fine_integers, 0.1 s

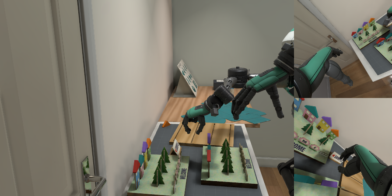R 544 37 151, 9 -26 -96, 98 -14 13, 23, tips 15 28 124, 24 66 125, 7 66 125, -10 41 66, -21 39 60. L 348 431 360, -1 0 -100, -100 -1 1, 96, tips 15 12 123, 21 -106 124, 4 -106 125, -13 -107 122, -28 -104 102. Base. Camera 485 1252 621, 20 -95 -25, -98 -20 -4
54405,3655,15100,21866,18690,-1487,2298,1477,2766,12403,2387,6551,12516,674,6576,12523,-980,4056,6611,-2143,3882,5976,34782,43133,35998,22295,-22111,-118,9600,1503,1199,12309,2110,-10566,12424,399,-10620,12530,-1255,-10690,12154,-2815,-10437,10222,0,0,0

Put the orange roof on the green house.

56593,-1682,14555,22486,18183,-1279,2284,1490,2756,12405,2382,6502,12523,671,6583,12520,-985,4064,6539,-2123,3885,5989,34770,43125,36012,22298,-22114,-132,9600,1503,1199,12308,2110,-10566,12424,399,-10620,12530,-1255,-10690,12154,-2815,-10437,10222,3,10,1
